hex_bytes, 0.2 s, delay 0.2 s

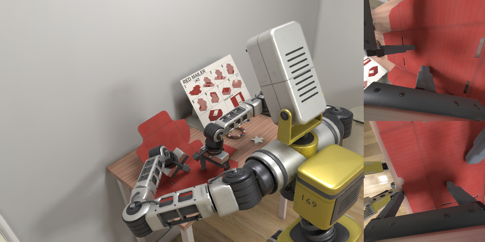R 35 822 876, -5 100 0, -72 -4 70, 109. L -80 815 912, 43 79 44, -67 60 -44, 0. Base. Camera 843, -7 53 85, 99 12 0

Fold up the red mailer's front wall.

8037F17F580380D7C802582A8027EF8097DC7D1FED800800800
